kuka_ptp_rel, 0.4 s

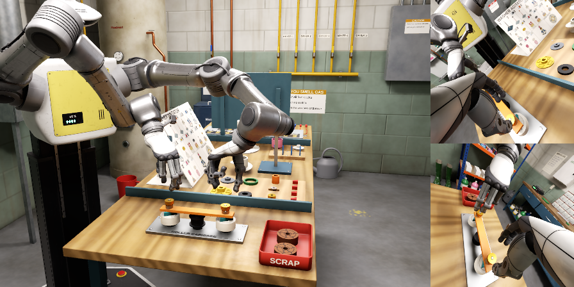R joints 115 23 -115 126 60 -71 147, 522 59 927, 0 0 -100, 98 -21 0, 49, tips 13 19 134, 26 83 136, 7 85 136, -11 43 71. L joints 90 33 -111 42 -39 101 31, 659 160 928, 1 1 -100, 97 23 1, 51, tips 13 -18 134, 25 -88 135, 7 -83 135, -11 -43 71. Torso joints 693. Base. Camera 1366 -557 1324, -70 67 -26, 69 72 -1

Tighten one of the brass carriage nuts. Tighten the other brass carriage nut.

R: PTP_REL {A1 2.95, A2 6.85, A3 -0.19, A4 3.62, A5 -6.26, A6 7.69, A7 -13.12}
R: GRIP(81.5)
R: SET_thumb({thumb_x -2.5, thumb_y -13.9, thumb_z 0.0})
R: SET_index({index_x 0.2, index_y 14.0, index_z 0.0})
R: SET_middle({middle_x 0.1, middle_y 13.8, middle_z 0.1})
L: PTP_REL {A1 2.60, A2 11.25, A3 1.31, A4 13.97, A5 5.11, A6 -7.91, A7 15.82}
L: GRIP(83.8)
L: SET_thumb({thumb_x -2.6, thumb_y 13.1, thumb_z 0.3})
L: SET_index({index_x 0.1, index_y -13.8, index_z 0.3})
L: SET_middle({middle_x 0.1, middle_y -13.8, middle_z 0.2})
SET_torso({t1 1.3})
